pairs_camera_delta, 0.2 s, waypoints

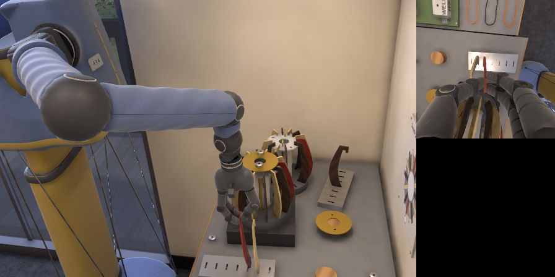R 94 227 1256, 16 85 50, -97 3 25, 0, tips 0 -11 176, 15 10 177, -15 9 178. Base. Camera 1071, -10 -86 -51

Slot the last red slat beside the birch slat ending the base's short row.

position x=+1 y=-1 z=+0 rotation rx=+0.2 ry=-0.8 rz=-0.2 thumb thumb_x=+0 thumb_y=+27 thumb_z=-16 index index_x=+0 index_y=-21 index_z=-11 middle middle_x=+0 middle_y=-23 middle_z=-12
